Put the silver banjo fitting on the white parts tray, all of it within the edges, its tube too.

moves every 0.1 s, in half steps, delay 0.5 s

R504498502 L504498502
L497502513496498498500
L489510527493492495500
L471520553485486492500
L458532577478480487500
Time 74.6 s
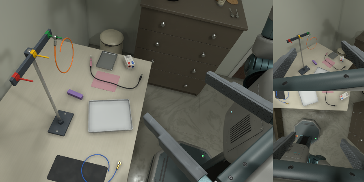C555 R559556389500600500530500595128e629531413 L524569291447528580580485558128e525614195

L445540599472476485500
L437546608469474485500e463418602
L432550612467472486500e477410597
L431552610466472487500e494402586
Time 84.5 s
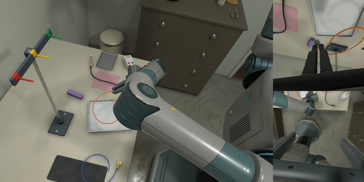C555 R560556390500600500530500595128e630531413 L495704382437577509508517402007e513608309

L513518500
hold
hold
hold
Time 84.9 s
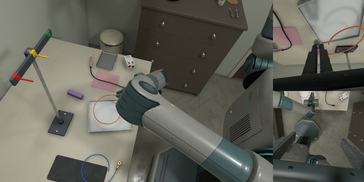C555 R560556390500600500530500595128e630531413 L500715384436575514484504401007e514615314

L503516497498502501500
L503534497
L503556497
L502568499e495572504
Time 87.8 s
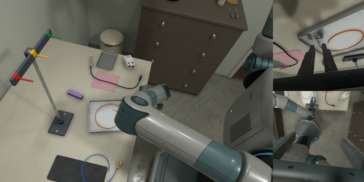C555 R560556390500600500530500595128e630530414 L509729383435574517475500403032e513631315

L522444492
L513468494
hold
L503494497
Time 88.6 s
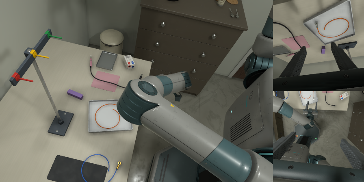C555 R560556390500600500530500595128e630530414 L520704380435574517475500403070e514613314

hold
hold
hold
hold
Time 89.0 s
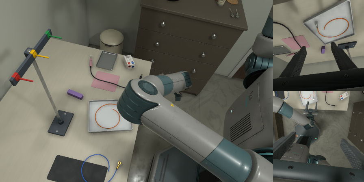C555 R560556390500600500530500595128e630530414 L520704380435574517475500403070e514613315

hold
hold
hold
hold
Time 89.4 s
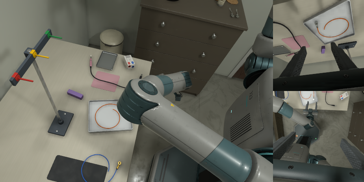C555 R560556390500600500530500595128e630530414 L520704380435574517475500403070e514613315

done
